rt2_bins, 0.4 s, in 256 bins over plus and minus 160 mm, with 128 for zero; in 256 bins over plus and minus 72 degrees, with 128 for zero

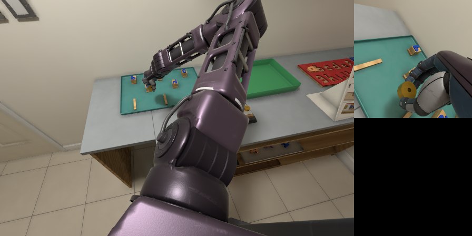R 328 -553 133, 3 -1 -100, 80 -60 3, 20, tips 12 21 104, 19 55 105, 5 54 105, -9 36 47, -18 35 43. Base. Head -74 53. Camera 70 -75 593, 16 -58 -80, -96 -27 0

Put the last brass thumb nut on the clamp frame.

0 73 164 131 128 126 200 236 128 128 128 128 128 128 128 128 128 128 128 128 128 128 128 128 128 128 128 128
